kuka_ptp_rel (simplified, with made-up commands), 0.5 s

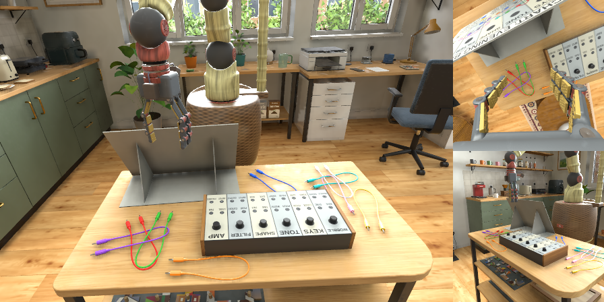R joints 17 13 23 95 0 50 3, 564 -159 273, -1 1 -100, 35 94 0, 93. Torso joints 246. Base. Camera 1210 -8 576, -88 1 -48, 3 100 -4

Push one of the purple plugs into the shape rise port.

PTP_REL {A1 5.00, A2 13.72, A3 -0.86, A4 -12.45, A5 -0.04, A6 -0.74, A7 15.07}
GRIP(26.3)
